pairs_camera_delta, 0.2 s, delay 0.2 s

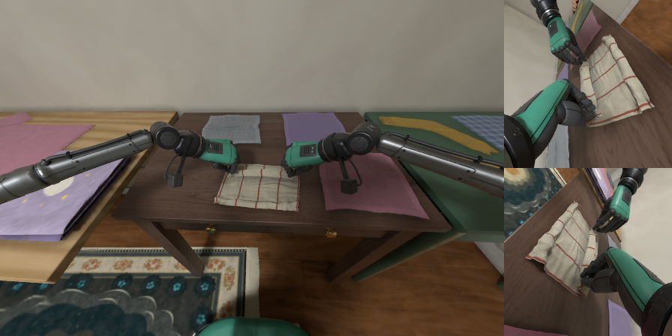R 126 15 523, 2 42 91, -98 -17 10, 0, tips 14 41 125, 22 51 126, 3 51 126, -12 47 122, -28 49 110. L -69 6 537, 9 41 91, -99 14 4, 0, tips 15 -40 125, 22 -51 126, 3 -49 126, -12 -47 122, -28 -49 109. Base. Head 3 32. Camera 1197, -3 -70 -71

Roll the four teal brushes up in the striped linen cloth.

R: position x=+1 y=+7 z=-5 rotation rx=+2.3 ry=+2.1 rz=+4.0 thumb thumb_x=+2 thumb_y=+15 thumb_z=-5 index index_x=-2 index_y=-10 index_z=-3 middle middle_x=+1 middle_y=-4 middle_z=-2 ring ring_x=+0 ring_y=+1 ring_z=+0 little little_x=+0 little_y=+1 little_z=+0 | L: position x=-2 y=+7 z=-5 rotation rx=+1.7 ry=-2.1 rz=-4.5 thumb thumb_x=+2 thumb_y=-13 thumb_z=-5 index index_x=-1 index_y=+8 index_z=-3 middle middle_x=+1 middle_y=+4 middle_z=-2 ring ring_x=+0 ring_y=-1 ring_z=+0 little little_x=+0 little_y=+0 little_z=+0 | base forward=+0 left=+0 turn_left=+0.0
